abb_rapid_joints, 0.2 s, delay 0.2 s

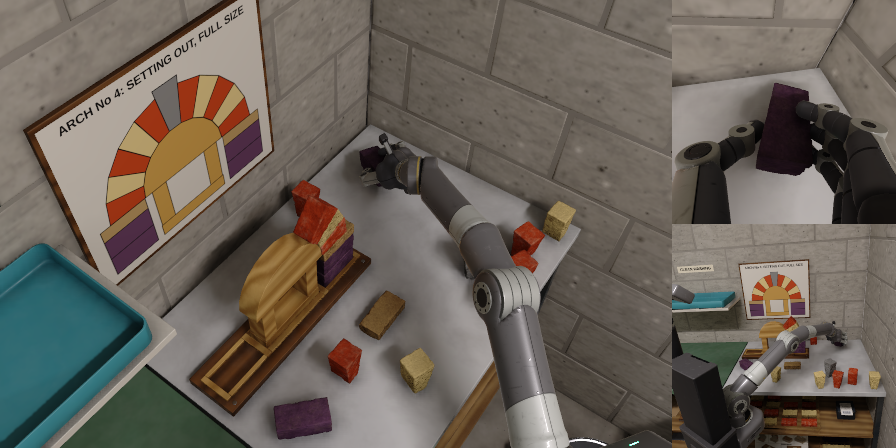R joints 16 58 15 49 -15 27 64, 1001 -132 82, 78 -2 -63, 11 -98 17, 51, tips 0 -35 175, 30 22 175, 0 39 179, -30 34 178. Torso joints 563. Base. Camera -118 476 1376, 59 -25 -77, -40 -92 -1
MoveAbsJ [16.1,57.8,15.0,48.7,-14.6,27.3,63.9], vmax, fine, tool0;
g_MoveTo 51.2;
Set_thumb [0.0,-35.4,175.1];
Set_index [30.3,22.4,175.2];
Set_middle [0.0,39.1,178.5];
Set_ring [-30.3,33.6,177.5];
Set_torso [562.7];
Set_base [0.0,0.0,0.0];

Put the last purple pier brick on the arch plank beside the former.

MoveAbsJ [26.6,55.5,28.4,54.9,-13.4,32.1,45.2], vmax, fine, tool0;
g_MoveTo 36.3;
Set_thumb [0.0,-14.9,169.1];
Set_index [30.3,22.8,175.3];
Set_middle [0.0,20.9,174.5];
Set_ring [-30.3,20.7,174.6];
